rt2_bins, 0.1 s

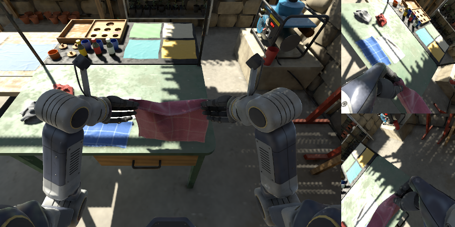R 459 -110 1092, 43 74 -51, 48 -67 -57, 0, tips 16 44 124, 21 53 127, 3 43 123, -13 47 122, -28 49 109. L 458 117 1092, 44 -74 -51, -48 -67 57, 0, tips 15 -40 124, 22 -51 126, 4 -45 124, -12 -47 121, -28 -49 109. Base. Head 0 52. Camera 108 0 1494, 61 0 -79, 0 -100 0

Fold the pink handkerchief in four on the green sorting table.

0 128 128 128 128 128 128 255 128 128 128 128 128 128 128 128 128 128 128 128 128 128 128 128 128 128 128 128 128 255 128 128 128 128 128 128 128 128 128 128 128 128 128 128 128 128 128 128 128 128
